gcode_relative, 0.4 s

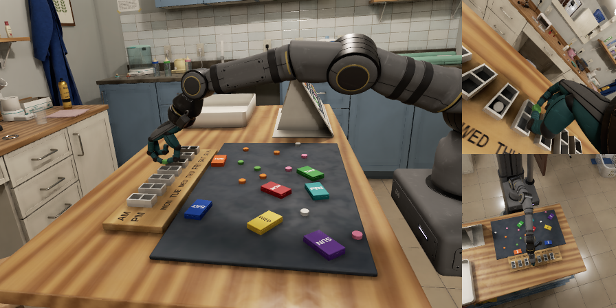R 715 -34 41, -1 0 -100, 99 -17 -1, 5, tips 15 25 90, 15 50 92, 6 37 58. Base. Camera 417 685 332, 17 -92 -34, -98 -16 -6

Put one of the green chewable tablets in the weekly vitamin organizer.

G91 G1 X0.3 Y-0.7 Z-0.2 A0.0 B0.0 C0.0 S2.3
